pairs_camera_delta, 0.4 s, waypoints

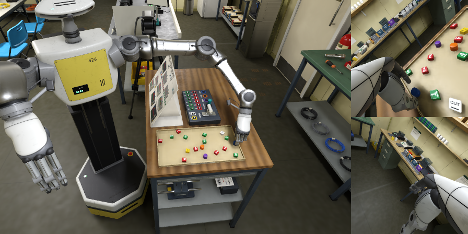R -314 123 548, -3 72 69, 57 58 -58, 104, tips 9 -10 133, 25 112 135, 7 113 135, -11 113 131. L 324 118 1132, -3 72 69, 13 -68 72, 25, tips 14 -22 135, 16 -80 135, 7 -47 80, -11 -43 71. Base. Camera 899, 3 -72 -69

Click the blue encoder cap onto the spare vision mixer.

R: position x=+0 y=+0 z=+0 | L: position x=-1 y=+5 z=+4 rotation rx=+0.2 ry=-5.8 rz=-5.5 grip=-3 thumb thumb_x=+1 thumb_y=-4 thumb_z=+0 index index_x=+0 index_y=+3 index_z=+0 middle middle_x=+0 middle_y=+0 middle_z=+0 ring ring_x=+0 ring_y=+0 ring_z=-1 | base forward=+0 left=+0 turn_left=+0.0
